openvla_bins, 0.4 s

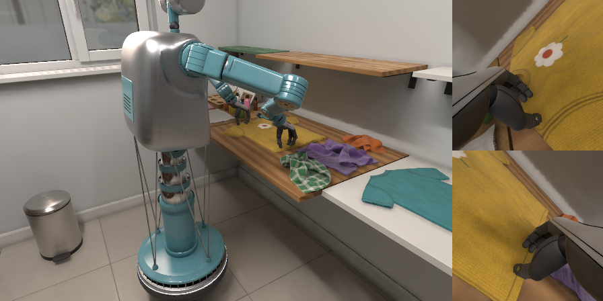R 277 -28 1332, 2 91 41, 87 -22 45, 36, tips 15 22 124, 21 72 125, 4 72 125. L 93 -160 1634, 2 91 41, -87 22 -45, 35, tips 15 -22 124, 21 -72 125, 4 -72 125. Base. Camera 1328, -2 -91 -41

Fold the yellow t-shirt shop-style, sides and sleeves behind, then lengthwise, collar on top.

128 129 129 128 128 128 95 128 128 128 128 128 128 128 128 128 128 129 129 128 128 128 95 128 128 128 128 128 128 128 128 128 128 128 128
